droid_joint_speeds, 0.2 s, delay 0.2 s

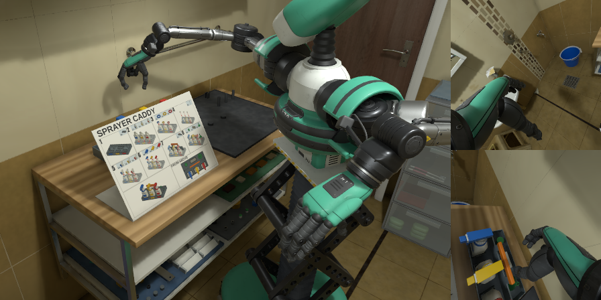R joints 89 96 -78 104 75 -64 30, 459 -522 266, 0 0 -100, 94 -33 0, 51, tips 15 14 125, 23 80 125, 7 79 125, -10 40 66, -22 39 60. L joints 75 132 -56 132 109 -59 6, 301 437 335, -1 0 -100, -100 0 1, 96, tips 15 12 123, 21 -106 124, 4 -106 125, -12 -107 122, -28 -104 102. Torso joints 295. Base. Camera 635 823 797, -33 -79 -52, -93 36 4

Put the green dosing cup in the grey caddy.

[0.07, 0.07, 0.20, 0.22, -0.05, -0.37, 0.30, 0.47, 0.000, 0.000, 0.000, 0.000, 0.000, 0.000, 0.000, 0.000, 0.000, 0.000, 0.000, 0.000, 0.000, 0.000, 0.000, 0.00, 0.00, 0.00, 0.00, 0.00, 0.00, 0.00, 0.00, 0.000, 0.000, 0.000, 0.000, 0.000, 0.000, 0.000, 0.000, 0.000, 0.000, 0.000, 0.000, 0.000, 0.000, 0.000, 0.000, 0.000, 0.000, 0.00]
